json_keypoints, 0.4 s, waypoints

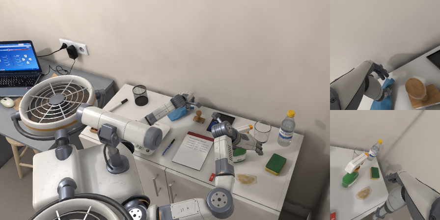R 531 9 232, 0 0 -100, 100 0 0, 96, tips 15 -12 123, 21 106 124, 4 106 125, -13 107 122, -28 104 102. L 483 536 40, 12 20 -97, -58 -78 -23, 27, tips 15 -26 124, 24 -68 125, 6 -68 125, -10 -40 66, -22 -40 57. Camera 95 -703 1303, 14 70 -70, 95 -29 -10
{"right": {"points": [531.3, 8.7, 352.1, 473.3, 8.7, 232.1, 589.3, 8.8, 232.2], "thumb": [14.9, -12.0, 123.1], "index": [21.1, 105.6, 124.2], "middle": [3.9, 106.3, 125.3], "ring": [-12.6, 106.7, 121.6], "little": [-28.2, 104.3, 102.2]}, "left": {"points": [467.7, 512.9, 156.7, 468.9, 518.0, 34.5, 496.4, 555.0, 45.5], "thumb": [14.6, -25.6, 124.3], "index": [24.0, -67.8, 125.3], "middle": [6.3, -68.1, 125.4], "ring": [-9.7, -40.1, 65.7], "little": [-21.8, -39.8, 57.3]}}

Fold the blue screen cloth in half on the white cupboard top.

{"right": {"points": [531.2, 8.6, 352.3, 473.3, 8.6, 232.3, 589.3, 8.7, 232.3]}, "left": {"points": [465.7, 518.2, 197.3, 452.4, 507.4, 74.7, 495.8, 549.8, 81.4], "thumb": [14.5, -18.0, 124.4], "index": [24.1, -75.1, 125.5], "middle": [6.4, -75.4, 125.5], "ring": [-9.8, -40.2, 65.1], "little": [-20.7, -39.7, 59.1]}}
